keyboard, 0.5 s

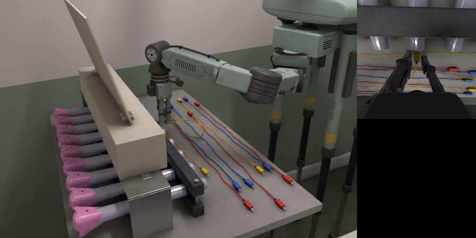R -78 535 1077, 0 100 0, -41 0 91, 23. Base. Camera 600, -2 45 89, 100 4 0

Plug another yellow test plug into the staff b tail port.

> d28 r37 s18 q10
